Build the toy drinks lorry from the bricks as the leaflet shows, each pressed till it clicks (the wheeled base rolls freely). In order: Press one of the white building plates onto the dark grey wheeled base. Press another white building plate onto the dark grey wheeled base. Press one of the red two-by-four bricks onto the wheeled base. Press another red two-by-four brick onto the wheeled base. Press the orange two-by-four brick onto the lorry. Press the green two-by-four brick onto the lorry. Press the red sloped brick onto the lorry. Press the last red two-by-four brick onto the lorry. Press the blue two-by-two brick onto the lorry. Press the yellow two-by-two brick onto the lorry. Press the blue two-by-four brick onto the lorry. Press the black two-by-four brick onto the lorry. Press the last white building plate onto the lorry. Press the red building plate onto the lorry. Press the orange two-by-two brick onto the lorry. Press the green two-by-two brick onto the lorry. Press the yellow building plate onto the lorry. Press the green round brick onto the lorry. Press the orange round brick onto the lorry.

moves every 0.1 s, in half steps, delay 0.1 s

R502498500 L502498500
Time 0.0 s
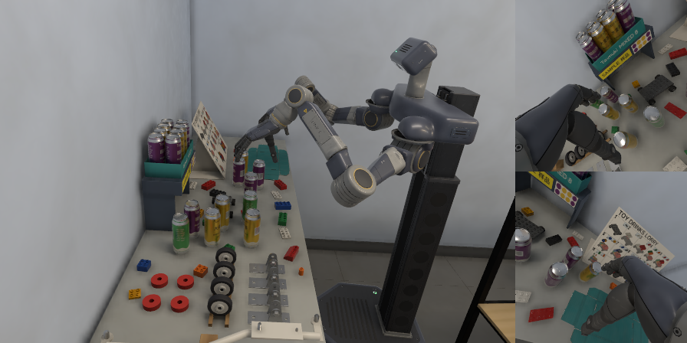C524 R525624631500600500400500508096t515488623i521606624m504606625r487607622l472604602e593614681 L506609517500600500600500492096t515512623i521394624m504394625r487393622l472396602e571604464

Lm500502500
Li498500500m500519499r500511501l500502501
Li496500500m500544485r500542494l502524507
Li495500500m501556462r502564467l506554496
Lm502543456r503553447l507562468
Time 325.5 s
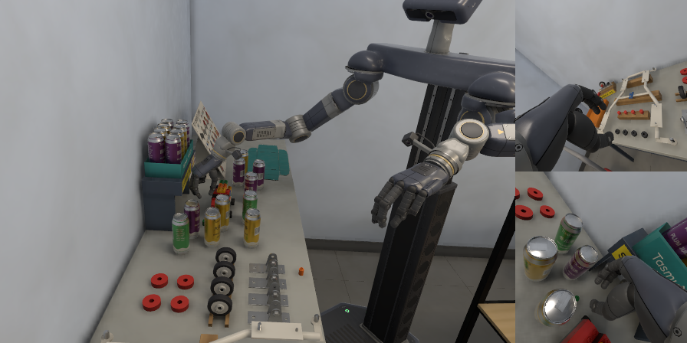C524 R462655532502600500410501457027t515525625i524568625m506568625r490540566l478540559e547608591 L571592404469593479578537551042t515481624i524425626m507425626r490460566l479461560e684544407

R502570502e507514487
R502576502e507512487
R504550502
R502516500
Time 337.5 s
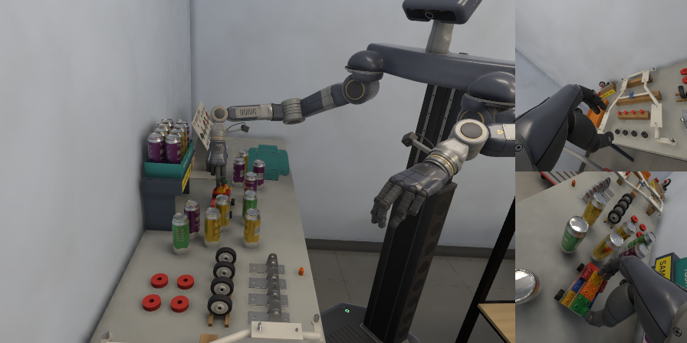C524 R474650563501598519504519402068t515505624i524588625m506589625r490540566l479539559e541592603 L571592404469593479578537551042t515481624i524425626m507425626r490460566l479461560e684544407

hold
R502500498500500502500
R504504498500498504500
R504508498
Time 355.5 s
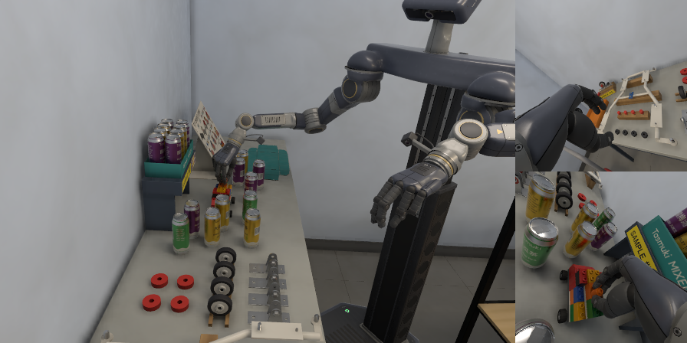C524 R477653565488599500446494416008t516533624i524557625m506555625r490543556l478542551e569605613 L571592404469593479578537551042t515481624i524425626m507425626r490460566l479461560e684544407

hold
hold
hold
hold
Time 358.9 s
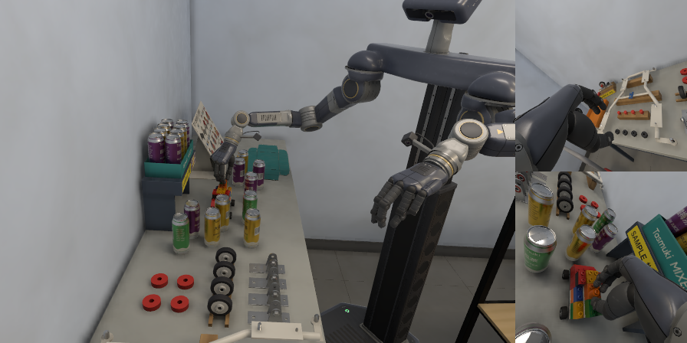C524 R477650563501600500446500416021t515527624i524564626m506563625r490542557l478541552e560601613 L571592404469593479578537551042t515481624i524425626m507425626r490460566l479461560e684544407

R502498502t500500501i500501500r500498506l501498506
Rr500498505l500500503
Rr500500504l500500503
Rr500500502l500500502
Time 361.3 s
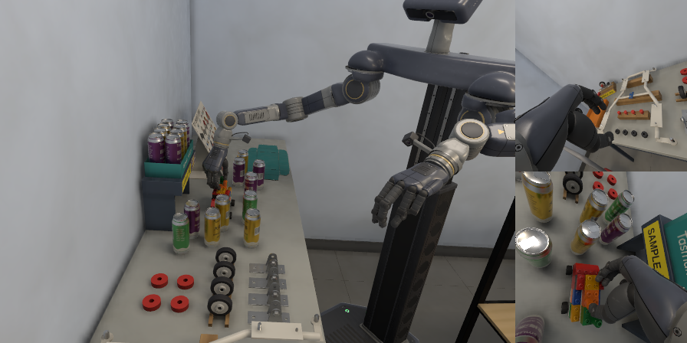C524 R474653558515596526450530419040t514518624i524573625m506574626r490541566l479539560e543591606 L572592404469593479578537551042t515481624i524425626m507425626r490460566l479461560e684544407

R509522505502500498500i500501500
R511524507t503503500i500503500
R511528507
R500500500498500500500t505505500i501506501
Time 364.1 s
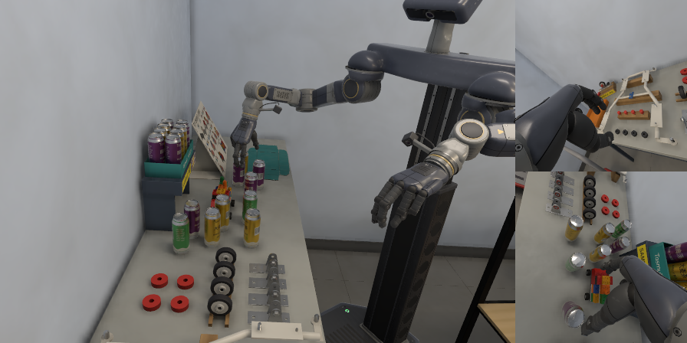C524 R499624558515595526450530419096t515488623i524606624m507607625r490541566l479539560e556584620 L571592404469593479578537551042t515481624i524425626m507425626r490460566l479461560e684544407

hold
hold
hold
R502500502
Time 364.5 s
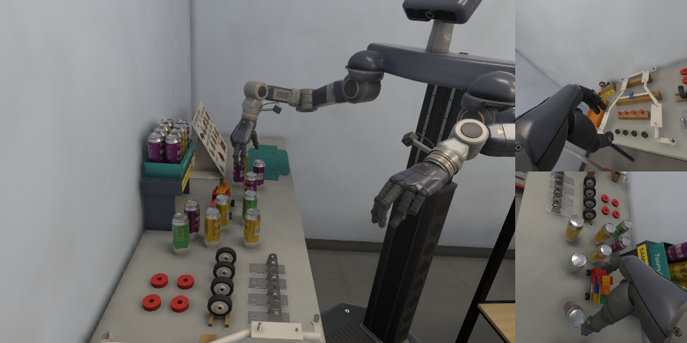C524 R499624558515595526450530419096t515488623i524606624m507607625r490541566l479539560e556584620 L571592404469593479578537551042t515481624i524425626m507425626r490460566l479461560e684544407

R502500502
hold
hold
hold
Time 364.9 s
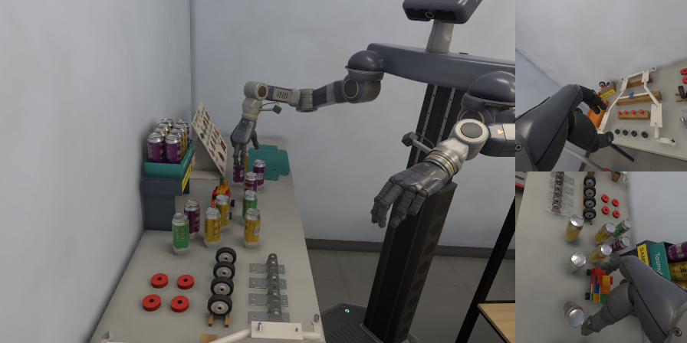C524 R499624559515595526450530419096t515488623i524606624m507607625r490541566l479539560e556584620 L571592404469593479578537551042t515481624i524425626m507425626r490460566l479461560e684544407

hold
hold
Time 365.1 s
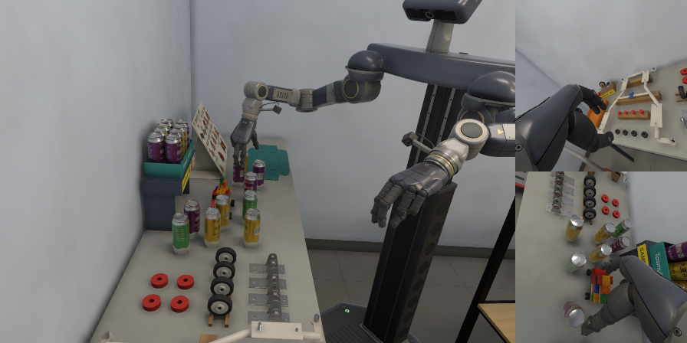C524 R499624559515595526450530419096t515488623i524606624m507607625r490541566l479539560e556584620 L571592404469593479578537551042t515481624i524425626m507425626r490460566l479461560e684544407

hold
hold
hold
hold
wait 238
done
